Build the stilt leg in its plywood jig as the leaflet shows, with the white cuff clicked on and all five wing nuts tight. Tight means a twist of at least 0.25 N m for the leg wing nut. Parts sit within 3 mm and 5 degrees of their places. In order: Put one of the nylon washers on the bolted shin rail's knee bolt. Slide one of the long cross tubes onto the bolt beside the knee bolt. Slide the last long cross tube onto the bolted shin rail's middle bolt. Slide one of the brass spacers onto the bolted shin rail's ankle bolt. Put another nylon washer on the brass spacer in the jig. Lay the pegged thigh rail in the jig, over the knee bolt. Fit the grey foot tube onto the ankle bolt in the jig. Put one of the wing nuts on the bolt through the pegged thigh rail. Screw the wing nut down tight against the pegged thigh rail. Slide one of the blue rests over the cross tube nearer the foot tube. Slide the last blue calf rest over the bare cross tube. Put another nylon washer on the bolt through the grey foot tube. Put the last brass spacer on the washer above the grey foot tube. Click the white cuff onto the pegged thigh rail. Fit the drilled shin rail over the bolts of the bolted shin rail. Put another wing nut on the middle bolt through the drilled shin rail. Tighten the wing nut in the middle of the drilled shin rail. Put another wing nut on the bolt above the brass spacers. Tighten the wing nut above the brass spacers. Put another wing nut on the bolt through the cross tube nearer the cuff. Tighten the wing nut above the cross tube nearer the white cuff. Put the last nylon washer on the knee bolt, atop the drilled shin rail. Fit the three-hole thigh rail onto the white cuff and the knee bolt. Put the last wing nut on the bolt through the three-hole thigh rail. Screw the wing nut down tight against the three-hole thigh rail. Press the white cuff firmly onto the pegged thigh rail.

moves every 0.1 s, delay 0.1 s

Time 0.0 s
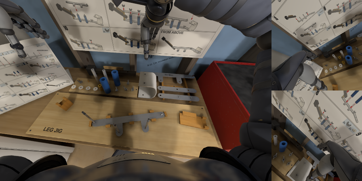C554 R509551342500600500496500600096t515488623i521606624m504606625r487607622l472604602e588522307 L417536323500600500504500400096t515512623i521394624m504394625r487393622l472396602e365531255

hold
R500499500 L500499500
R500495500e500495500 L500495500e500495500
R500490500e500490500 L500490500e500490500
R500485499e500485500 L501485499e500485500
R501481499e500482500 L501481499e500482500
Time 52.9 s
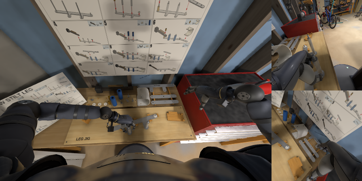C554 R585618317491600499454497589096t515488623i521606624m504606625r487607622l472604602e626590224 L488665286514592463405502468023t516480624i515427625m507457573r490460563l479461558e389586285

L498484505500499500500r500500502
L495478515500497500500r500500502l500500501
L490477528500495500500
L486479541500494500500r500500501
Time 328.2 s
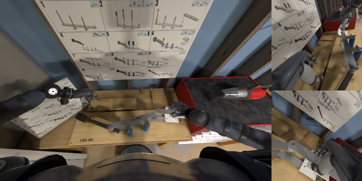C554 R564651314491600503500497600028t516524624i521568626m504567625r487567622l473565610e632581242 L430632321521597485432503427026t515482625i515425626m506456574r490459566l479461560e362567247

R500505501
R500505501
R500505500
R500505500
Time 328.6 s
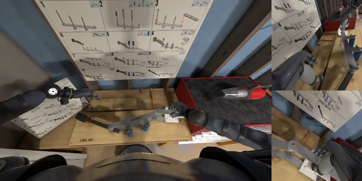C554 R564653314491600503500497600028t516524624i521568626m504567625r487567622l473565610e631583242 L430632321521597485432503427026t515482625i515425626m506456574r490459566l479461560e362567246

R500503499
R500501499
R500500500
hold
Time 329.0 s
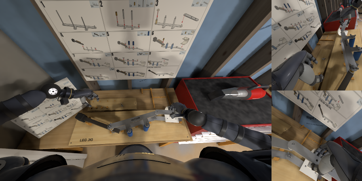C554 R564655314491600503500497600028t516524624i521568626m504567625r487567622l473565610e631584242 L430632321521597485432503427026t515482625i515425626m506456574r490459566l479461560e362567247

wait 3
R500500500
R500501500
R500502500
R500502500500499500500
hold
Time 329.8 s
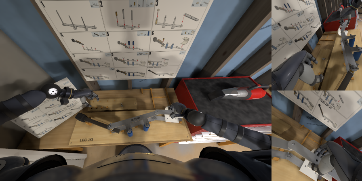C554 R564656314491600503500497600028t516524624i521568626m504567625r487567622l473565610e630584241 L430632321521597485432503427026t515482625i515425626m506456574r490459566l479461560e362567247

R500500499500501500500
R500500499
R500501500500500500500
R500501501500499500500
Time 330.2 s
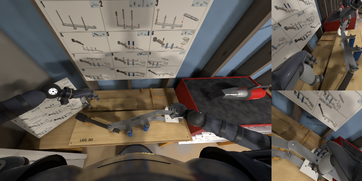C554 R564656314491600503501497600028t516524624i521568626m504567625r487567622l473565610e630584241 L430632321521597485432503427026t515482625i515425626m506456574r490459566l479461560e362567247

R500500500500500500500
R500501499
hold
R500502500
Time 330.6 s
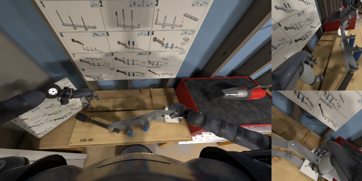C554 R564656314491600503500497600028t516524624i521568626m504568625r487567622l473565610e630585241 L430632321521597485432503427026t515482625i515425626m506456574r490459566l479461560e362567246

R500501500
hold
hold
Rt500516495i500492498m500495498r500497499 L507506505500496500500t500502500i500497500
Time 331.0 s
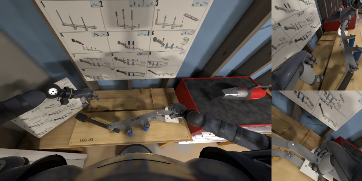C554 R564657314491600503500497600028t516524624i521568626m504568625r487567622l473565610e630585241 L430632321521597485432503427026t515482625i515425626m506456574r490459566l479461560e362567247

Rt500506499i500497500m500498500r500499500 L514513509501491501500t500506500i500494500
Rt500499500i500501500m500501500r500501500l500501500 L520521512502486503500
R500498500t500498500i500502500m500502500r500502500l500502500 L523526514502483504500
R501491500t500497500i500503500m500503500r500503500l500504500 L524528514502480504500
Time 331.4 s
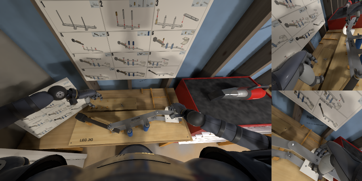C554 R564657314491600503500497600030t516523624i521569626m503568625r487567622l473565610e630585241 L435637325521597488442503419033t515486625i515420626m506456574r490459566l479461560e364571250

R502482501500499500500t500496500i500504500m500504500r500504500l500505500 L523528515503478504500
R511475506500497500500t500493500i500508499m500508500r500510500l500513500 L525531516503475505500
R522471513500496500500t499495500l500513500 L527534517502472506500
R532472519500494501500l500509499 L528536518502470507500
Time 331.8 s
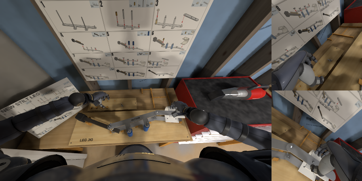C554 R566650315491600503498497600040t516518624i521574626m503574625r487573622l473572610e633578243 L446650331517598497470502405035t515487624i515419626m506456574r490459566l479461560e372587256

R539476522499493500500i500501500 L527536519501470507500
R543478524499493500500 L526534518501472506500e554545517
R543479523500492500500 L524532516500475506500
R540480517501492500500 L521529514499479506500
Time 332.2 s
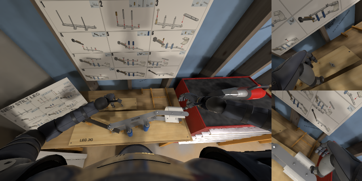C554 R582639324491600501489498599047t515515624i521578625m503578625r487579622l472581609e637556245 L457665339508600504512503401035t515487624i515419626m506456574r490459566l479461560e392609263

R538480509500493501500 L519527512499482505500
R533481501500493500500e491442512 L515523510500486503500
R524483494500494500500e481430526 L510516506500491502500
R516485488500496500500e468426539 L505512504499494502500
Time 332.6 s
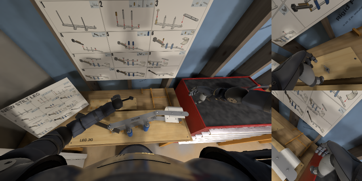C554 R598631329491600501477497597047t515515624i521578625m503578625r487579622l472581609e635535247 L465677345501600504538503408035t515487624i515419626m506456574r490459566l479461560e411619268

R513485487501496500500 L503510503499495501500
R510485480500495500500 L503508502500497501500
R510482467499494500500 L503504501
R510481454499492501500
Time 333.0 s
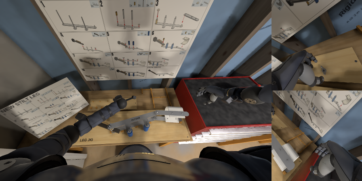C554 R605624322491600501470497595047t515515624i521578625m503578625r487579622l472581609e622508261 L468681346499600503545503411035t515487624i515419626m506456574r490459566l479461560e419621269

R508483448500492501500e482473491 L501499499500500500500
R505489449500493500500 L500499499
R503497455499493500500
R502505463499494500500
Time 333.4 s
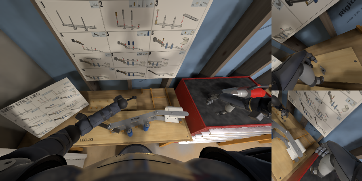C554 R608617302491600500460496592047t515515624i521578625m503578625r487579622l472581609e614497257 L467682347499600503545503411035t515487624i515419626m506456574r490459566l479461560e418621270

R502513477499496500500
R501515489
R501510496
hold
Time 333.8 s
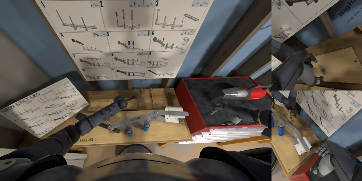C554 R609621291491600499455497589047t515515624i521578625m503578625r487579622l472581609e617499253 L468682347499600503545503411035t515487624i515419626m506456574r490459566l479461560e419621270

hold
hold
hold
L500508501
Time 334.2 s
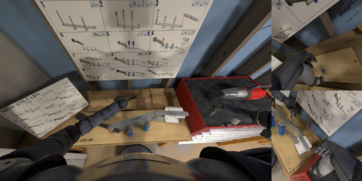C554 R609622291491600499455497589047t515515624i521578625m503578625r487579622l472581609e618499253 L468682347499600503545503411035t515487624i515419626m506456574r490459566l479461560e419621270

L500516501
L500518500
L500515500
L499509500
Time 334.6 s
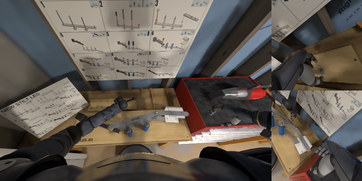C554 R609622291491600499455497589047t515515624i521578625m503578625r487579622l472581609e617499253 L467687347499600503545503411035t515487624i515419626m506456574r490459566l479461560e420622270

hold
hold
hold
Lt500493500i500505500
hold
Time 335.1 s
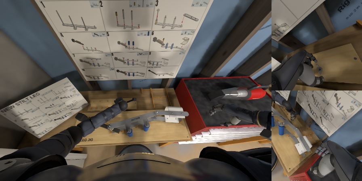C554 R609622291491600499455497589047t515515624i521578625m503578625r487579622l472581609e618499253 L467689347499600503545503411035t515487624i515419626m506456574r490459566l479461560e421622269

Li500505500
Lt500496500i500506500
Lt500496500i500506500
Lt500496500i500506500
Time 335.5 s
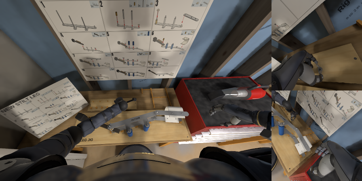C554 R609622291491600499455497589047t515515624i521578625m503578625r487579622l472581609e618499253 L467689347499600503545503411025t515481625i515425626m506456574r490459566l479461560e421622269

Lt500500499i500502500
Lt500496499i500506499l500500499
Lt501491498i501510497m500500497r500500497l501500497
Lt501488498i502512497
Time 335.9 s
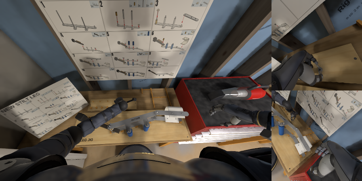C554 R609622291491600499455497589047t515515624i521578625m503578625r487579622l472581609e618499253 L467689347499600503545503411022t515480624i515428626m506456574r490459566l478461560e421622269

Lt501488498m500500497r500500497l501499497
Lt501487498i501510498m500500497r500500497l501499497
Lm500500497
Lt501488498m500500497r500500497l500500498
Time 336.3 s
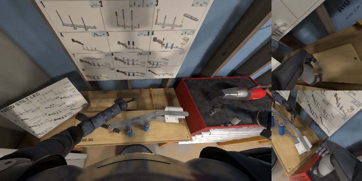C554 R609622291491600499455497589047t515515624i521578625m503578625r487579622l472581609e618499253 L467689347499600503545503411021t515479624i516430625m506456570r490459562l479460556e421622269

hold
L501495500500501500500i501511498m500500497r500499497l500500498
L502486500500502500500e493496503
L509477499500504500500m500500497l500499498e493495505
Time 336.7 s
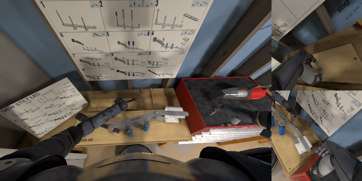C554 R609622291491600499455497589047t515515624i521578625m503578625r487579622l472581609e618499253 L468688347499600503544503410021t515478624i515430625m506456567r490459559l479460553e421622269

L520472498500508500500m500499497r499499498e498496507
L532472497500511500500e505497508
L540473496500514500500e510497511
L544475495500515500500r500499499l500499499e514497512
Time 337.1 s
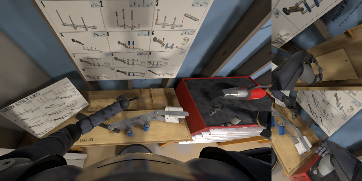C554 R609622291491600499455497589047t515515624i521578625m503578625r487579622l472581609e618499253 L476677346499600503535504406021t515478624i515429625m506455563r490458556l478459551e420620272

L545478494499516500500e516497512
L546480493499517500500e516496512
L545480490500518499500e515496512
L544479486500518499500e514496510
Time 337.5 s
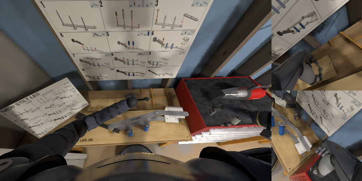C554 R609622291491600499455497589047t515515624i521578625m503578625r487579622l472581609e617499253 L495668343499600503511503401021t515478624i515429625m506455563r490457556l478458551e427619278

L543479482500518500500e515496509
L541478479500518500500e515496509
L539480475500518500500e514497507
L537480473500517499500e514497506
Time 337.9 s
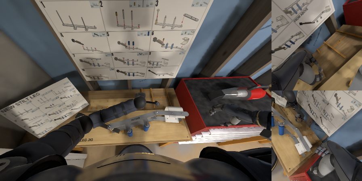C554 R609622291491600499455497589047t515515624i521578625m503578625r487579622l472581609e618500253 L514658336500600503484503401021t515478624i515429625m506455563r490457556l478458551e433617282

L536480471500516499500e516497506
L534482471499514500500
L531485473500512500500
L526491477500510500500
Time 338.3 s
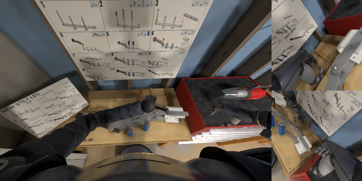C554 R609622291491600499455497589047t515515624i521578625m503578625r487579622l472581609e618499253 L530650324501600503461503408021t515478624i515429625m506455563r490457556l478458551e441616284

L519498483500507500500
L511502490499504500500
hold
hold
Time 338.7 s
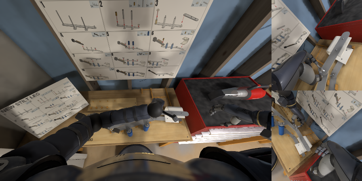C554 R609622291491600499455497589047t515515624i521578625m503578625r487579622l472581609e617499253 L539648316501600503451503413021t515478624i515429625m506455563r490457556l478458551e446616284

L499500500
hold
L500501500
L500502500
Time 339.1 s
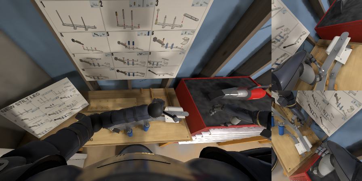C554 R609622291491600499455497589047t515515624i521578625m503578625r487579622l472581609e617499253 L539648316502600502450503413021t515478624i515429625m506455563r490457556l478458551e446616284

L500503500
L499504500
L499505500
L499504500
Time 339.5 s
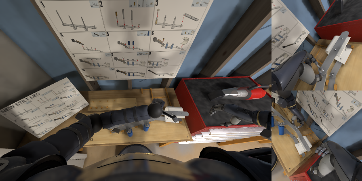C554 R609622291491600499455497589047t515515624i521578625m503578625r487579622l472581609e617499253 L539650316502600502450503413021t515478624i515429625m506455563r490457556l478458551e446616283

L500504500
L500504500t500489498
L500504499
L500504499
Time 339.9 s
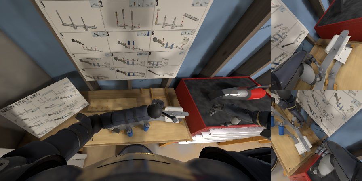C554 R609622291491600499455497589047t515515624i521578625m503578625r487579622l472581609e617499253 L539652316502600502451503413021t515478624i515429625m506455563r490457556l478458551e446617283

L500503500
hold
hold
R500500500
hold
L500500500
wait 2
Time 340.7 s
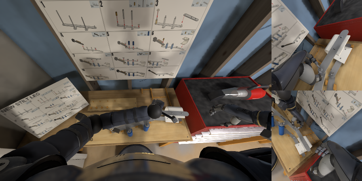C554 R609622291491600499455497589047t515515624i521578625m503578625r487579622l472581609e618499253 L539652316502600502451503413021t515478624i515429625m506455563r490457556l478458551e446617283

hold
L500500500
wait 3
Lt500492498i501508498
Lt500498500i500502500
Lt500501500i500499500
Lt500502500i500498500
Lt500503500i500497500
Lt500504500i500495500m500500501
Lt500508500i500491500m500501505r500501502l500501501
Lm500501506r500502506l501502505
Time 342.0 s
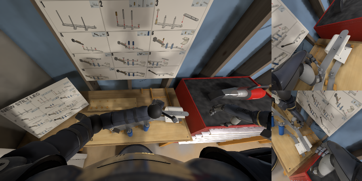C554 R609622291491600499455497589047t515515624i521578625m503578625r487579622l472581609e617499253 L539652316502600502450503413027t514482624i515425626m506455563r490457556l478458551e446617283

Lm500500506r500501504l500501504
Lm500500506r500501506l501501506
L498500500500498500500t501500500m500501505r500501505
L494502499500492500500r500501505l501501504
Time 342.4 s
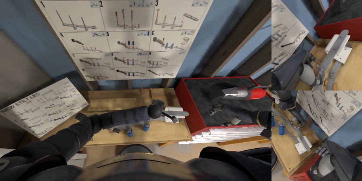C554 R609622291491600499455497589047t515515624i521578625m503578625r487579622l472581609e617499253 L539652316502600502450503413037t514489624i515418625m506456570r490459561l478460556e446617283

L490503497500485500500m500500502r500500502l500500502
L491502492499482500500r500500501
L495501489499482501500e511503495
L506501489499482501500e521496503
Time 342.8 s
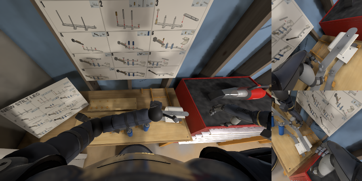C554 R609622291491600499455497589047t515515624i521578625m503578625r487579622l472581609e617499253 L536653314502600502468502405036t515488624i515418625m506456574r490460566l479461559e447620278

L516500492499483501500e528492505
L517500493499488501500e526491506
L514499492500493500500i501500500e518491507
L510499489e511494505
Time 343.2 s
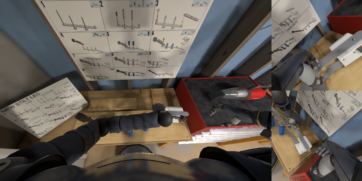C554 R609622291491600499455497589047t515515624i521578625m503578625r487579622l472581609e617499253 L540653310500600500491500400037t515488624i514417625m506456574r490460566l478461560e457617280

L506499486i502502500e506496503
L502500486i502504500
L498500486i502506500
L494501487i501507500
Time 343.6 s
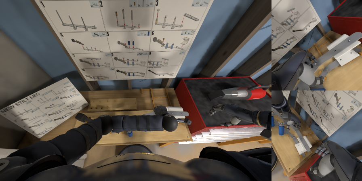C554 R609622291491600499455497589047t515515624i521578625m503578625r487579622l472581609e618499253 L542653306500600501494501400039t515488624i515413625m506456574r490460566l478461560e460616281

L490501490i501508500
L487500494i500508500
L486500498
L486500503i499504500
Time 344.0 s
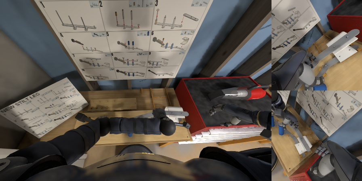C554 R609622291491600499455497589047t515515624i521578625m503578625r487579622l472581609e617499253 L539653302501600501493501400036t515488624i517419625m506456574r490460566l478461560e456617280

L488500507i498502500
L490501510i498500500
L494501512i498497500
L498500514i498495500
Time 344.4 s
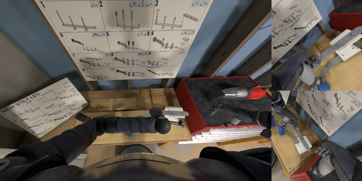C554 R609622291491600499455497589047t515515624i521578625m503578625r487579622l472581609e617499253 L534653304501600501493501400033t515488624i516424625m506456574r490460566l478461560e452618281

L501500514i498494500e502495507
L505500513i498493500
L509501511i499491500
L512500508i500491500
